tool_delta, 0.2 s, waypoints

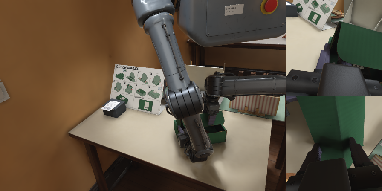R 255 624 860, -2 97 23, -9 -23 97, 66. L 126 675 849, -13 12 98, 99 -6 14, 22. Base. Camera 1565, -5 48 88, 99 11 0

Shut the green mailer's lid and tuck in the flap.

R501501502500500500499 L501496479500499500504 B500500500
